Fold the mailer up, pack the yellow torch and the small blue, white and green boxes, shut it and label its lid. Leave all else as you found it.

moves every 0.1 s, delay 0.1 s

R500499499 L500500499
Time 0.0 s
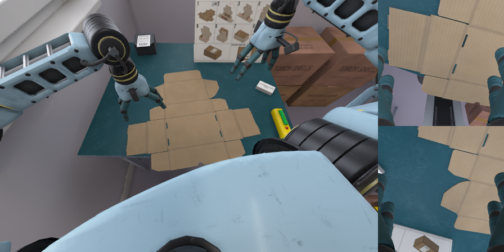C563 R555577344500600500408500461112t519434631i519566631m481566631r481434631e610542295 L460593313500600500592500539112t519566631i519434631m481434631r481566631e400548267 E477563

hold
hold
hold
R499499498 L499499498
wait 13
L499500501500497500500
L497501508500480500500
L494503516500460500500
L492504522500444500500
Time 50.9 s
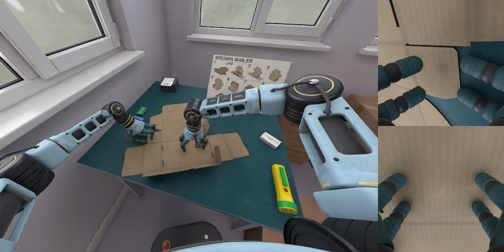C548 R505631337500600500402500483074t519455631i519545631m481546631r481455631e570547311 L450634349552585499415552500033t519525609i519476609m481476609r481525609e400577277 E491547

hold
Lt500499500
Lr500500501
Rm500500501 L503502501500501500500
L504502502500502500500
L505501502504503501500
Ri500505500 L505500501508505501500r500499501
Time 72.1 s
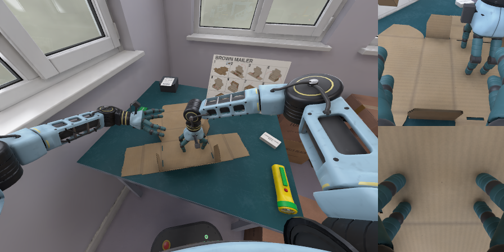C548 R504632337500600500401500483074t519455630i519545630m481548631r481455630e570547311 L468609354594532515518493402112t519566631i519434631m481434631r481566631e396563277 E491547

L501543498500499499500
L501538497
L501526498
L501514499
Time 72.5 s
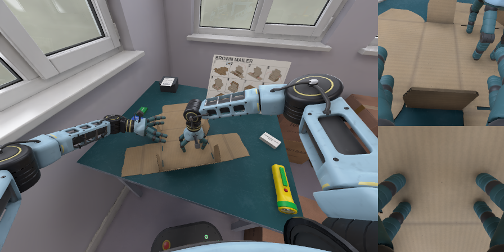C548 R504632337500600500401500483074t519455630i519545630m481548631r481455630e570547311 L468622354594531516519493402112t519566631i519434631m481434631r481566631e400570279 E491547

hold
hold
hold
L501501497500500499500
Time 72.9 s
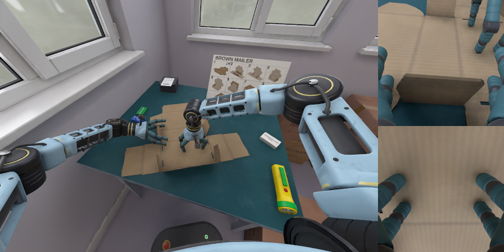C548 R504632337500600500401500483074t519455630i519545630m481548631r481455630e570547311 L468625353594531516519493402112t519566631i519434631m481434631r481566631e400572279 E491547

L501501494
L502501491500500498500
L502500490
L502495491500500497500
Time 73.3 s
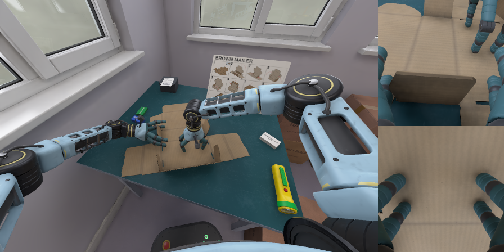C548 R504632337500600500401500483074t519455630i519545630m481548631r481455630e570547311 L468625351594530516519493402112t519566631i519434631m481434631r481566631e399573278 E491547

L501488491500500496500
L501483490500500495500
L502480489501500494500m500506502
L502480488501500493500m500508503
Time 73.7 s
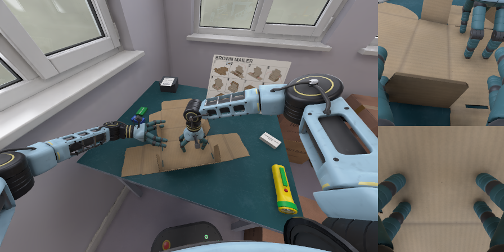C548 R504632337500600500401500483074t519455630i519545630m481548631r481455630e570547311 L468621348595526517519493402112t519566631i519434631m481428629r481566631e396572275 E491547

L502481487500500492500m500510504
L502482485499500492500m500510504
L503483483499500492500m500512505
L503484482498500492500m500513505
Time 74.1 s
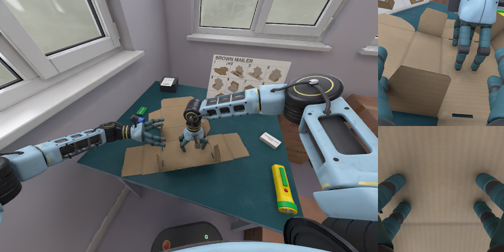C548 R504632337500600500401500483074t519455630i519545630m481548631r481455630e570547311 L468615345597518518519492402112t519566631i519434631m481428628r481566631e392571271 E491547

L504485482498501492500m500515506
L502489488498500494500m500508503
Lm500498500
Lm500495498
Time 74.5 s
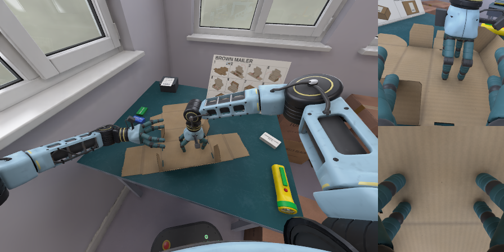C548 R504632337500600500401500483074t519455630i519545630m481548631r481455630e570547311 L469610340598511517519489402112t519566631i519434631m481439633r481566631e388571267 E491547

hold
hold
hold
L500492506500501503500t500491500i500509500m500509500r500490500
L500486512500501505500t500488500i500512500m500511500r500488500
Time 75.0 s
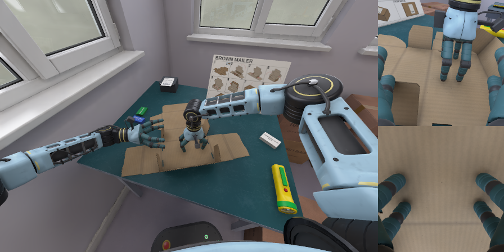C548 R504632337500600500401500483074t519455630i519545630m481548631r481455630e570547311 L469610339598511517519488402112t519566631i519434631m481435631r481566631e388571267 E491547

R503513499 L499486522501501508500t500489500m500511500r500489500
L498494529502500509500t500499500i500502500m500502500r500498500
L497503535502500510500t500495500i500508501m500509501r500492501
L496510536502500510500t500499500i500501500m500501500r500499500
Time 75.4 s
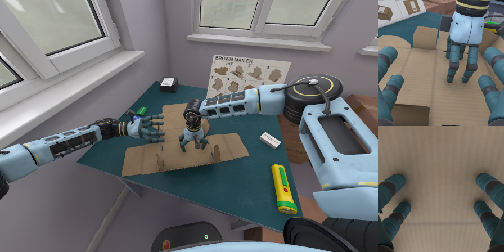C548 R504632337500600500401500483074t519455630i519545630m481548631r481455630e570547311 L468607345597517516518490402093t519554632i519445632m481446632r481555632e390567270 E491547

L497519528502500510500t500494501i500508501m500508501r500492501
L499526518502500508500t500500499i500500499m500499499r500500499
L500531509501500506500t500498500i500504500m500503500r500496500
L501534504t500502499i500497499m500497499r500503499
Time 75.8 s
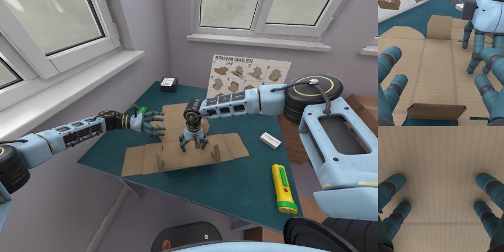C548 R504632337500600500401500483074t519455630i519545630m481548631r481455630e570547311 L467611354595526516518495402084t519550632i519450632m481451632r481550632e396567277 E491547

L501535501i500498499
L501533500
L502524496
L502512493499499500500
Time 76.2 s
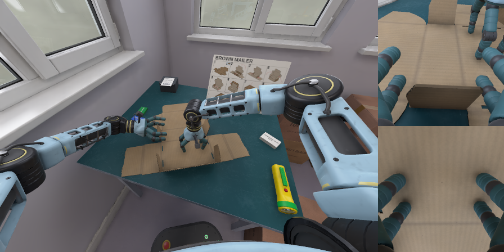C548 R505632337500600500401500483074t519455630i519545630m481548631r481455630e570547311 L467623354594529516518495402088t519552631i519448631m481449631r481552631e401574279 E491547

L503496490497499499500
L502483489497499497500
L502475487497499494500
L503473485497499492500
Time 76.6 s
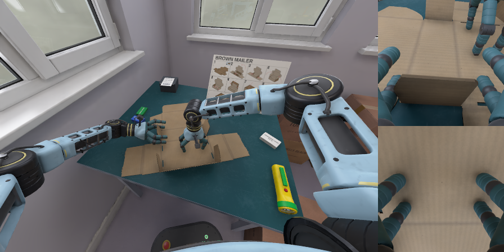C548 R505632337500600500401500483074t519455630i519545630m481548631r481455630e570547311 L468623352594528517519493402088t519552631i519448631m481446631r481552631e399573277 E491547

L503473482498499491500
L503475479498500490500m500506501
L503478476498500489500m500509501
L503481475497500489500m500512502
